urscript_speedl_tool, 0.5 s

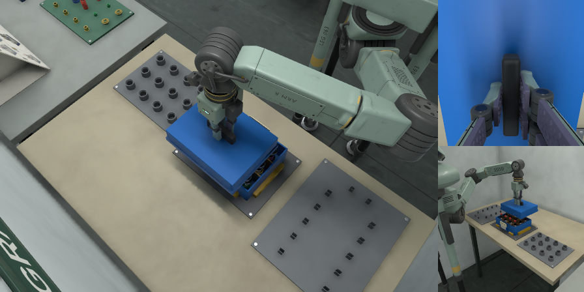R -11 705 422, 0 100 -1, 68 1 74, 16. Base. Camera 890, -2 88 47, 100 2 0

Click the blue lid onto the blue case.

speedl(in_tool([-0.023, 0.070, 0.000, 0.00, 0.00, 0.00]), a=5)
rq_move(255)
set_base([0.000, 0.000, 0.000])
